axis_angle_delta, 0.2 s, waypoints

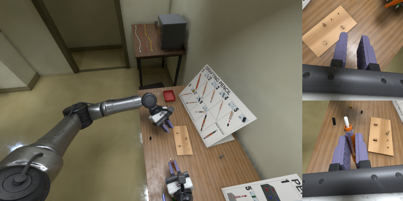R 378 67 136, 58 78 -25, 81 -52 26, 12. L 493 189 161, -2 -78 -62, -100 7 -6, 20. Base. Camera 216 52 752, 46 43 -78, 68 -74 0

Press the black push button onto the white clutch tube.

right position: 0.0 -0.1 0.0; rotation: -0.41 0.57 0.71 0.1; gripper: 0.0
left position: 6.6 4.7 -7.0; rotation: 1.00 -0.02 0.01 38.2
base: 0.0 0.0 0.0
